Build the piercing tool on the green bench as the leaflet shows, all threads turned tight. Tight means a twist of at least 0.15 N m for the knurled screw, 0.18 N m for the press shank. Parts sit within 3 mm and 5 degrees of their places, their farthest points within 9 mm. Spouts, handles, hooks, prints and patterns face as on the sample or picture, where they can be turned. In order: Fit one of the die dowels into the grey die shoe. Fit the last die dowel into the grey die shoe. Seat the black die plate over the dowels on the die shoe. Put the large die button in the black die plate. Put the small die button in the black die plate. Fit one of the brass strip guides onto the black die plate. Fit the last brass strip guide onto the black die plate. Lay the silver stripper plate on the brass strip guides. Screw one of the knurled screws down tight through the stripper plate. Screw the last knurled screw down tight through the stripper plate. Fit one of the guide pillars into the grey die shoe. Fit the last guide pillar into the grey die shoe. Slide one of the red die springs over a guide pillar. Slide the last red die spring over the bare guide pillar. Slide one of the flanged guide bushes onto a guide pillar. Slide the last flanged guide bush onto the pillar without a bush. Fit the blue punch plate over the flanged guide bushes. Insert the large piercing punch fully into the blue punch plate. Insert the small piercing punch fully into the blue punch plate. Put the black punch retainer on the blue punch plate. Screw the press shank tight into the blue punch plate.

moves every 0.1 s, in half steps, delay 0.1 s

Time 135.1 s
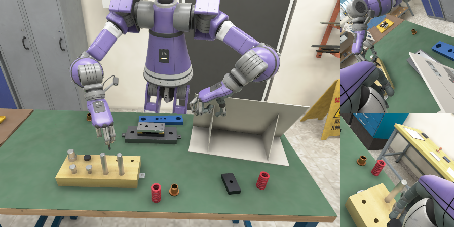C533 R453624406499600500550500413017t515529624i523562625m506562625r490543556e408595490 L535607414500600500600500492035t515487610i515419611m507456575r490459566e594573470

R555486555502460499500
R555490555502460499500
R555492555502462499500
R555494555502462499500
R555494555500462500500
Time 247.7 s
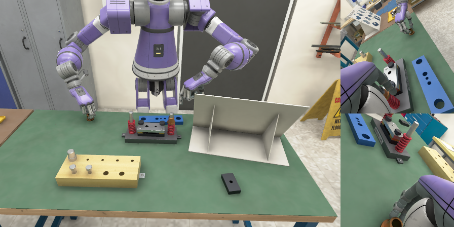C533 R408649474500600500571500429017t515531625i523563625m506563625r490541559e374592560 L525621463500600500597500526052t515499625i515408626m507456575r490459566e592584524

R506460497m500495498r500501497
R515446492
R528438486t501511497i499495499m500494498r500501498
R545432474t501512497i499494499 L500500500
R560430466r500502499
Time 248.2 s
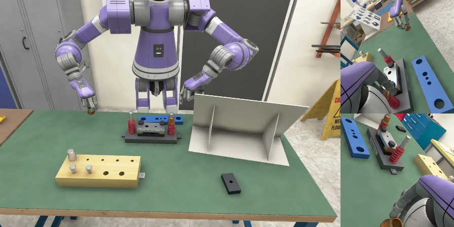C533 R415633470500600500571500430017t515531624i523563625m506563625r490542556e371589555 L525621463500600500597500526052t515499625i515408626m507456575r490459566e592584524

R570440463
R577444460
R579450457
R581454457e507494400
R583460455e527516400
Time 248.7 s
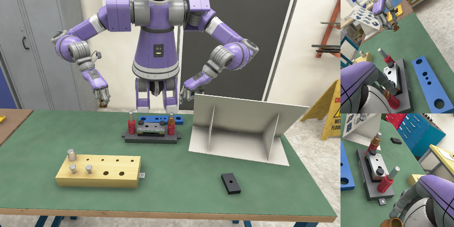C533 R434621460500600501571501430017t515531624i523563626m506563625r490544555e369584531 L525621463500600500597500526052t515499625i515408626m507456575r490459566e592584524

R587464452e550536401
R587468452e566546405
R589472454
R577484460
R564492465498500500500
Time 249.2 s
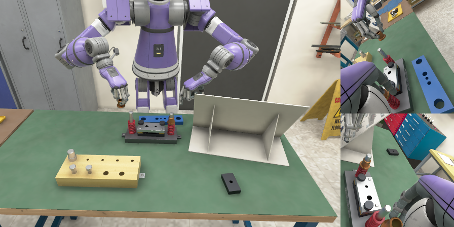C533 R456614448500600501571501430017t515531624i523563626m506563625r490544555e385594507 L525621463500600500597500526052t515499625i515408626m507456575r490459566e592584524

R543508476
R524518487
R511514494
hold
hold
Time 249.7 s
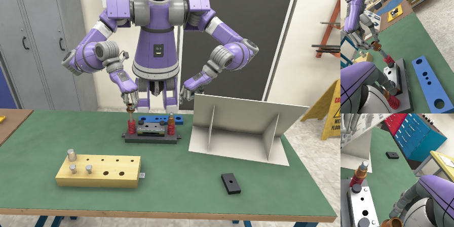C533 R463616445500600500571500429017t515531624i523563626m506563625r490544555e392597503 L525621463500600500597500526052t515499625i515408626m507456575r490459566e592584524

R500500500
hold
R498504500497500496500
R498506502495500495500
R498508502497500496500
R500510500
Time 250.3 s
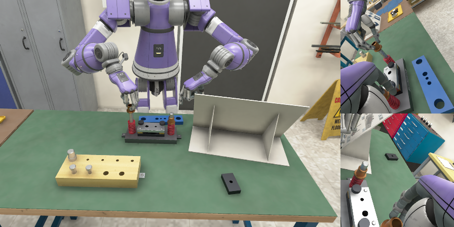C533 R463617445502600498571497430017t515531624i523563626m506563625r490544555e390598505 L525621463500600500597500526052t515499625i515408626m507456575r490459566e592584524

R500514498
R500518500
R500526500
R500532500
R500534500
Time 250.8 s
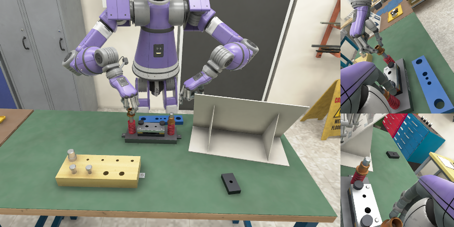C533 R463623445502600498571497429017t515531624i523563626m506563625r490544555e390600507 L525621463500600500597500526052t515499625i515408626m507456575r490459566e592584524

R500534502
R500528500
R498522500
R500512500
hold
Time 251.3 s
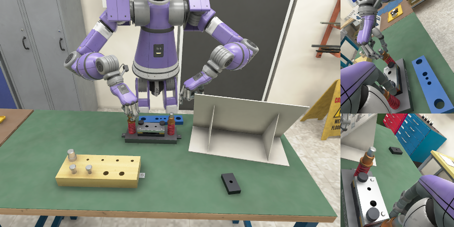C533 R463630445502600498571497429017t515531624i523563626m506563625r490544555e390602510 L525621463500600500597500526052t515499625i515408626m507456575r490459566e592584524

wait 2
Li500499500
Lt500503500i502496500m499499511
Lt500508499i505491500m498487533
Lt500511498i506490499m499459547
Lt500511498i507491498m500446539
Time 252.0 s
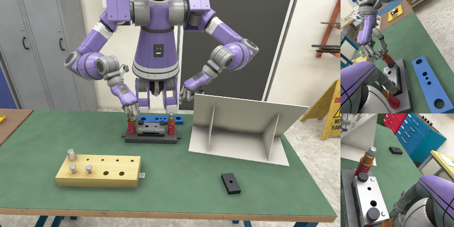C533 R463630445502600498571497429017t515531624i523563626m506563625r490544555e391602510 L525621463500600500597500526062t515503624i518401626m505452597r490459566e592584524

Lm502450518
hold
Li501499500m501488499
hold
Lm500498500
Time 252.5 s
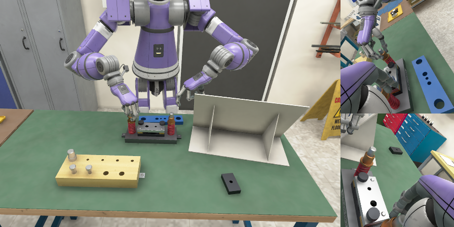C533 R463630445502600498571497429017t515531624i523563626m506563625r490544555e391602510 L525621463500600500597500526096t515513623i524394624m506395625r490459566e592584524

hold
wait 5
Rt501506499i500496499m500497499 L482504504500484500500t500490502i500509501m500505500
R500498500t500501500i500499500m500499500 L467506510500468500500m500511500
R498482500t500499500i500501500m500501500 L459508513500462500500t500491501i500508501m500512500
R498462500t500499500i499502500m500502500 L459510513498462500500t500495500i500506500m500505500
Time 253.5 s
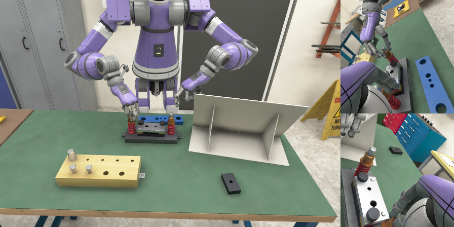C533 R463630445502600499571497429018t515530625i524563626m507564626r490544555e390601509 L521622464500600500592499540087t515504625i524403625m506401625r490459566e592586526

R500450500t500498500i500502500m500502500 L459510513498462500500t500497500m500504500
R498446502t500497500i500503500m500503500 L459512513500460500500t500497500i500502500
R485442512500498500500t500492500i500507500m500507500r500498503 L461514513500460502500t501486501i499506501m500509500r500500498
R467442524502494502500t500490500i500509500m500509500r500497506 L461514511500460502500t500497500i500502500m500501500r500501500
R443452544502494502500r500498507 L463516511500462500500t500490500i500506500m500505499r500500498
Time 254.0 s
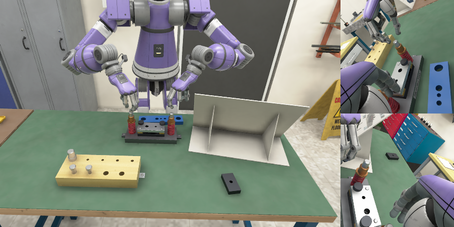C533 R461616447502600498572497430030t515525625i524569626m507570626r490542557e387595506 L511625467500600500572500569070t515494625i523409626m506410625r490459565e587593526

R425464558502494502500r500498506 L461518513500460500500t500506499i500497499m500497500r500500501
R423478558502494502500r500499505e424444570 L461520513500460500500i500497500
R432486553502494502500e437446571 L463520511500460500500
R449494541502494502500 L467524510500462498500t500503500
R465498529t501500500 L469526510500462498500
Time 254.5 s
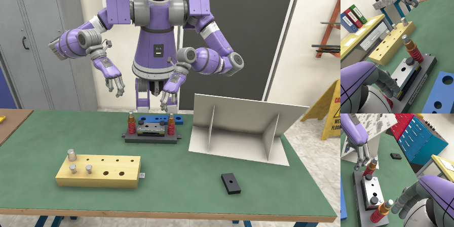C533 R443608460501600500575499434041t514518625i524575626m507575626r490540565e369582523 L501630471499600500542500591075t515498624i524408626m506408625r490460566e574605525

R482500514500498502500 L471530508500462500500
R493500505 L473532508500462500500
L479536507500462498500
L483538506500464498500
L488540504500468500500
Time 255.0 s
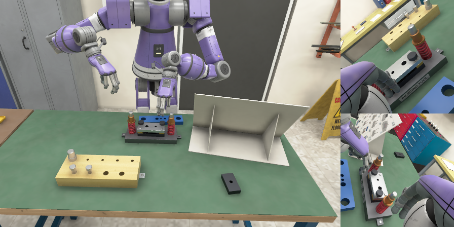C533 R439608463500600500576500435041t515519625i524575626m507575626r490540566e368580526 L494639473500600500508500600076t515499624i524408626m506408625r490460566e560615528

L494536501498474500500e476514513
L498522500498484500500
L500508500
hold
hold
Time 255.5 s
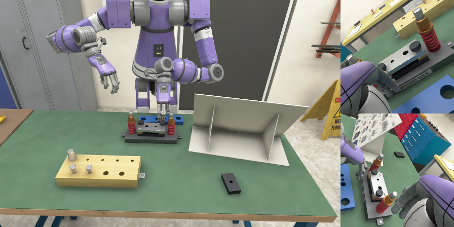C533 R439608463500600500576500435041t515519625i524575626m507575626r490540566e368580526 L492645473500600500491500600076t515499624i524408626m506408625r490460566e557617530

L500512502t500497500i500502500m500503500
L500524502t500495500i500504500m500505500
L500530502
L500528500t500495500i500504500m500505500
L500522500t500495500i500504500m500505500
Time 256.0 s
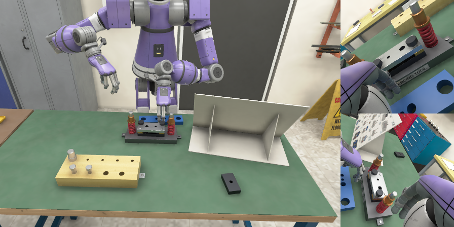C533 R439608463500600500576500435041t515519625i524575626m507575626r490540566e368580526 L492650473500600500492500600068t515494624i524411626m506412625r490460566e557617532

L500514500i500504500m500505500
Lt500496500i500504500m500505500
L500502500t500496500i500504500m500505500
Lt500496500i500504500m500505500
Lt500496500i500505500m500501500
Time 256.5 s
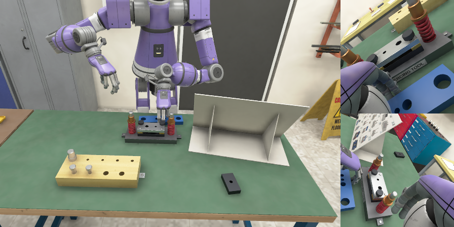C533 R439608463500600500576500435041t515519625i524575626m507575626r490540566e368580526 L492652473500600500492500600054t515488624i523418626m506420626r490460566e557618533

L500500500t500496500i500505500
Lt500496500i500505500
Lt499500500i500501500m500501500
Lt500487498i500507499m500508498r500500499
Lt502474495i499513498m500514497r500500497
Lt503465490i498519496m499518495
Lr500500497
Lt503464489i498520496m499519494r500500497
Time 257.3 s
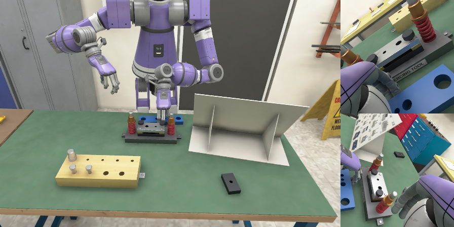C533 R439608463500600500576500435041t515519625i524575626m507575626r490540566e368580526 L492652473500600500492500600047t515483624i523421625m506421625r490460563e557618533

Lt503465490m500519495
L500496500r500500497
L500480500
L500460498500502500500r500499497
L497442492e496488470
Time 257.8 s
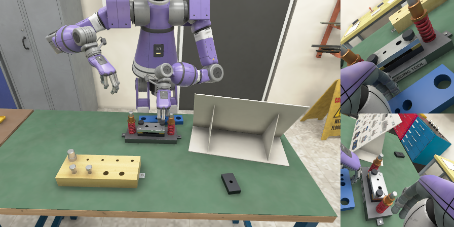C533 R439608463500600500576500435041t515519625i524575626m507575626r490540566e368580526 L492650473500600500492500600047t515484625i523422625m507422625r490459559e557617531

L496426486500502500500
L493414477500504500500t503464489r500499498
L489410465500504500500
L484414452500504500500
L480418442500504500500e468462427
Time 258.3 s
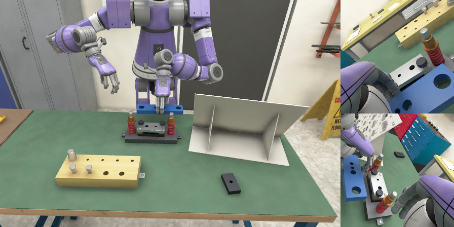C533 R439608463500600500576500435041t515519625i524575626m507575626r490540566e368580526 L491630467500600500495500600047t515484625i523422625m507422625r490458556e551612518

L479430434500506500500e485442417
L478440426e499424413
L479462430500504500500e503424429
L482478438e505434447
L489502459500502500500e508456469
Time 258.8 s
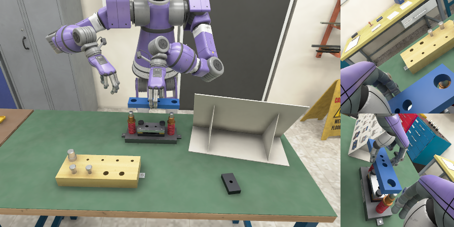C533 R439608463499600500576500435041t515519625i524575626m507575626r490540566e368580526 L485616449500600500499500600047t515484625i523422625m507422625r490458556e549595499

L493516477e506482487
L499514490
hold
hold
hold
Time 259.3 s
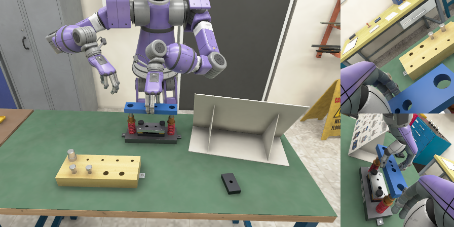C533 R439608463500600500576500435041t515519625i524575626m507575626r490540566e368580526 L484618444500600500499500600047t515484625i523422625m507422625r490458556e550593498

L498508502500502498500
L498518502
L498524502500502498500
L500522500
L500516500
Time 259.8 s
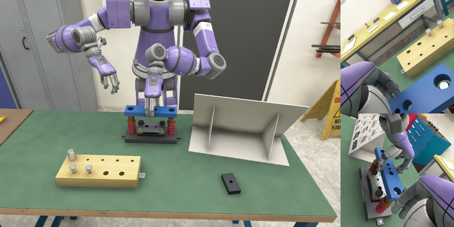C533 R439608463500600500576500435041t515519625i524575626m507575626r490540566e368580526 L484623445502600500501500600047t515484625i523422625m507422625r490458556e550595499

L500512500
L500510500
L500514500
L500518500
L500524502
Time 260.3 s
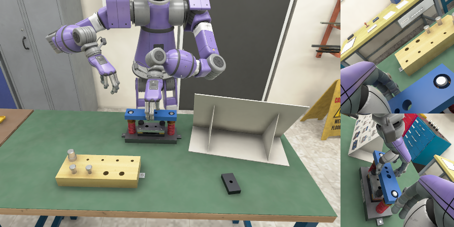C533 R439608463500600500576500435041t515519625i524575626m507575626r490540566e368580526 L484627445502600500501500600047t515484625i523422625m507422625r490458556e550596500

L500528500
L500522500
L500512500
hold
hold
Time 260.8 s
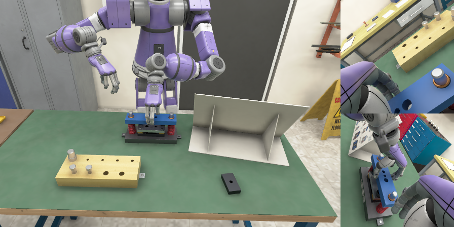C533 R439608463500600500576500435041t515519625i524575626m507575626r490540566e368580526 L484631445501600500501500600047t515484624i523422625m507422625r490458556e550598502

Lt502472493i499514498m499514496r500499500
L500498502t500490499i500505500m500505499r500499500
L500490502t500501500i500499500m500499500r500501500
L500480500t500501500i500499500r500501500
L500472500t500501500i500498500m500499500e500484488
L500470502t500501500i500498500m500498500
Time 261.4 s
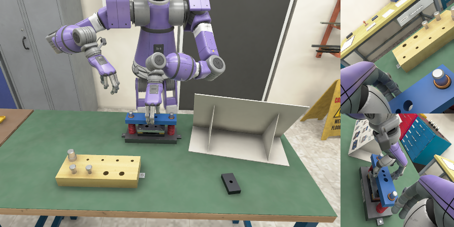C533 R439608463500600500576500435041t515519625i524575626m507575626r490540566e368580526 L484629445501600500501500600051t515486625i523420626m507421626r490458556e550597500

L513482508t500505500i500496500m500496500r500500502
L526490515t500504500i500498500m500498500r500501505
L531498518t500502500i500500499r500501506
L533500518500500502500t500499500i500501500r500501506
L531500518r500501505
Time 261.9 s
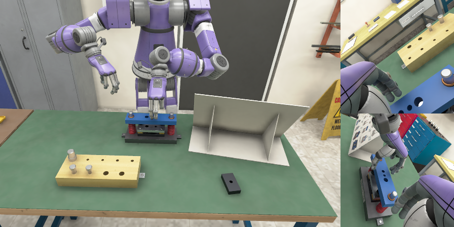C533 R439608463500600500576500435041t515519625i524575626m507575626r490540566e368580526 L489625448501600500501500600057t515490625i523418625m507418626r490459561e557596503

L531500518r500501504
L531502518
L530502516
L517506510
L506510503
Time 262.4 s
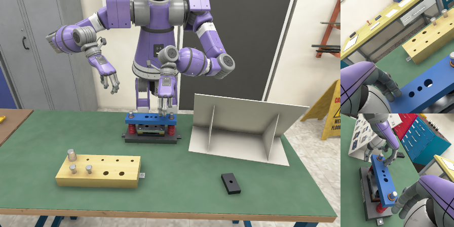C533 R439608463500600500576500435041t515519625i524575626m507575626r490540566e368580526 L497625452500600500501500600056t515489625i523418626m507418626r490460566e564597507

L500514502
L499516504
L499518506500500502500
L499524508
L499530510504500499500e505506507
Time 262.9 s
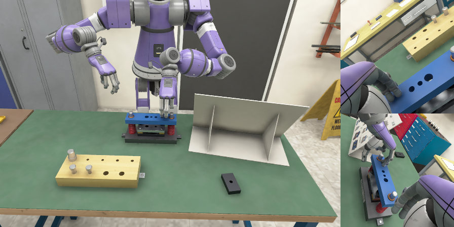C533 R439608463500600500576500435041t515519625i524575626m507575626r490540566e368580526 L497627453499600497501503600056t515489625i523418625m506417625r490460566e564599509

L499536510i501501500m500501501
L501536510m500502501
hold
Li501502501m500503502
Li501503501
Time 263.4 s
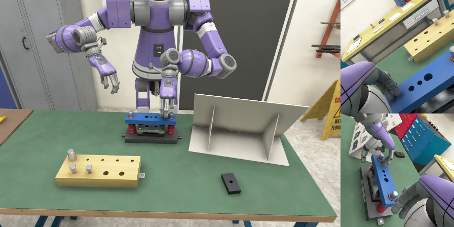C533 R439608464500600500576500435041t515519625i524575626m507575626r490540566e368580526 L497628453499600494500506600057t515488625i523417625m506417624r490460566e565599510

R499498494 L501532508t500502500i501501501m500501502
R495500474500508500500 L500518502
R492502451500518500500 L500502498
R489504431500524498500 L499484496
R485504419500528498500 L500468498
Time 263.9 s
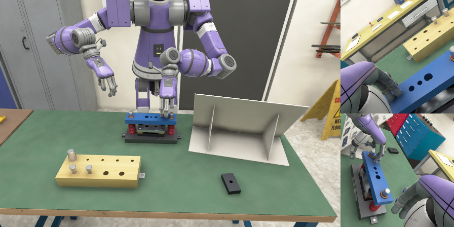C533 R437609452500600500567500426041t515519625i524575626m507575626r490540566e369581521 L497625453500600499500501600058t515490625i524418626m506417626r490460566e564598508

R483506414500534500500 L500452500i500499500
R484510407498536500500 L504448503502502500500m500499500
R484512405498536500500 L523446507502506500500m500499499
R484514405500536502500 L546450514502510500500e549470506
R484516405500536502500 L572458525500514500500
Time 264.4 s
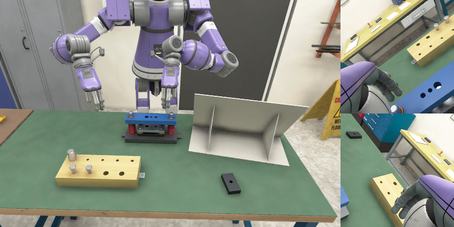C533 R433611430500600501542501409041t515519625i524575626m507575626r490540566e380588507 L502613455500600500505500600059t515490625i524417626m506417625r490460566e569592506

R484518405498536500500 L591470533500514500500
R484518407498536500500 L587484531500514500500
R482522406498538502500 L576492528502512500500
R481526404498538502500 L559498521502510500500
R482528408498536500500 L542500515
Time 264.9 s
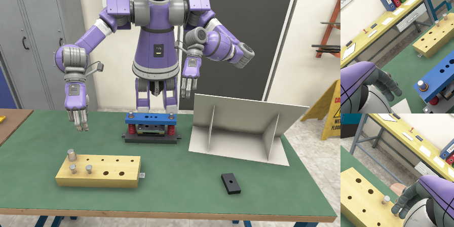C533 R428616405500600501510501401041t515519625i524575626m507575626r490540566e394590493 L522608462500600500516500599059t515490625i524417626m506416625r490460566e589586520

R482534410498536500500 L523500507500502500500
R484540411498536500500 L508502503
R486544427498532502500
R491546445498526502500
R494546467498520500500
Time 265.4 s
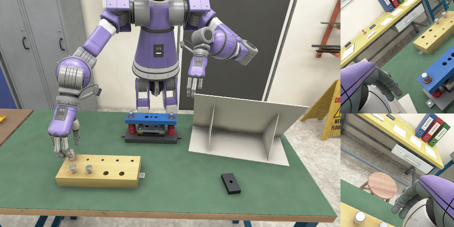C533 R425626384500600501481501402041t515519625i524575626m507575626r490540566e411587480 L525608463500600500517500598059t515490625i524417626m506416625r490460566e591585523

R496542484498514500500
R497528496
hold
hold
hold
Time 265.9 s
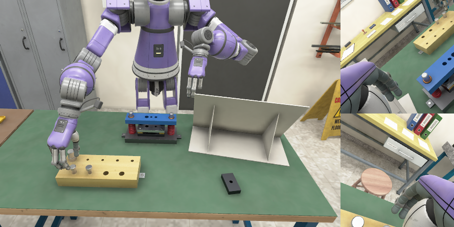C533 R424631382500600500475500403041t515519625i524575626m507575626r490540566e414587479 L525608463500600500517500598059t515490625i524417626m506416625r490460566e591585523

R500514500t500504500i500496500m500496500
R500526498t500506500i500493500m500494500
R500532498t500506500m500494500
R500528500t500506499i500493499m500494499
R500522502t500505500i500493500m500494500
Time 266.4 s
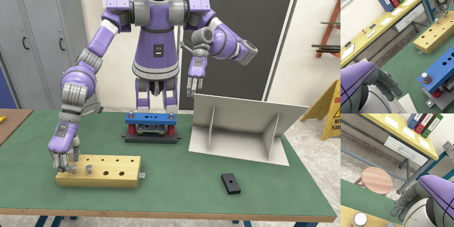C533 R424637382500600500475500403026t515526624i524566625m507568625r490540566e416589480 L525608463500600500517500598059t515490625i524417626m506416625r490460566e591585523

R500516500t500505500i500494500m500494500
Ri500495500m500495500
R502502500t500505500i500494500m500494500
Rt499505500i500494500m500494500
Rt500501500i500499500m500494500
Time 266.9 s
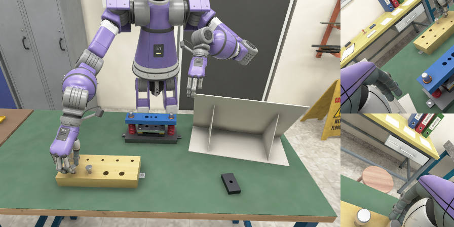C533 R424639382500600500475500403015t515530625i524560626m507560626r490540566e416589480 L525608463500600500517500598059t515490625i524417626m506416625r490460566e591585523

Rt500505498i499497498m500498498
Rt502513496i499494497m499495497r500501498
Rt502516495i499493498m499495497r500500497
Ri499493498
Ri498492498r500500497
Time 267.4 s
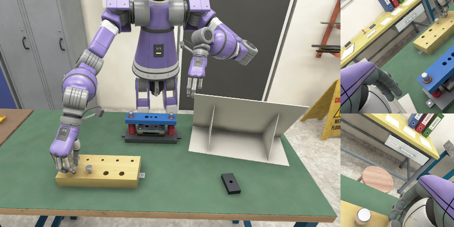C533 R424639382500600500475500403013t515532624i524560626m506560625r490540563e416589480 L525608463500600500517500598059t515490625i524417626m506416625r490460566e591585523

Rm500494497r500500497
Ri498491497
Rt501514496r500500497
hold
R500496500t501515495m500494497r500501497
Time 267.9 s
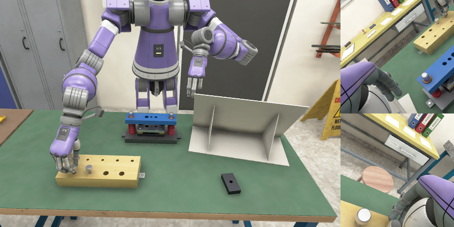C533 R424639382500600500475500403013t515531624i524559626m506559625r490540559e416589480 L525608463500600500517500598059t515490625i524417626m506416625r490460566e591585523

R500480500t502516495
R500462500i498491497m500493497
R500454500r500501499
R500452502t502517495
R510446513500496500500t502519494i498489496m499492497r500501499
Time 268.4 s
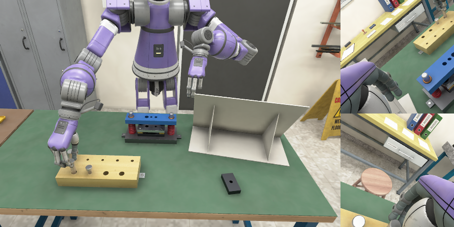C533 R424630382500600500475500403013t515532624i524559626m507559625r490542557e414587479 L525608463500600500517500598059t515490625i524417626m506416625r490460566e591585523

R521442525500490500500r500501499
R540446547500486500500
R557452565502484500500
R566460576502482500500e473518526
R569466578502482500500
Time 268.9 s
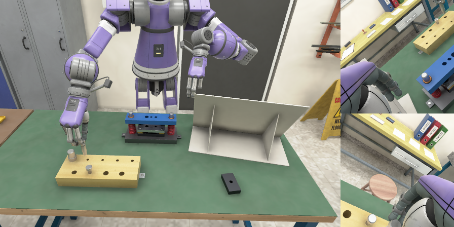C533 R436616395500600499487499401012t515532624i524559626m506559625r490543556e407591484 L525608463500600500517500598059t515490625i524417626m506416625r490460566e591585523

R573472581502480500500
R573478583502480500500
R573482583502482500500
R571484581502482500500
R573486583502480500500
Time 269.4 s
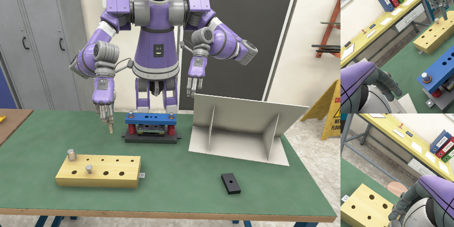C533 R455610417500600499504499400012t515532624i524559626m506559625r490543556e406596489 L525608463500600500517500598059t515490625i524417626m506416625r490460566e591585523

R573488583502480500500
R575492583502482498500
R573498579502482498500
R564504572502484500500
R554508561502486500500
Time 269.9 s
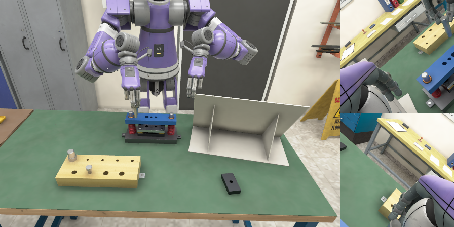C533 R473609438500600500520500402012t515532624i524559626m506559625r490543556e411601491 L525608463500600500517500598059t515490625i524417626m506416625r490460566e591585523

R538518543502490500500
R523524525500492500500
R509516511500496500500
hold
hold
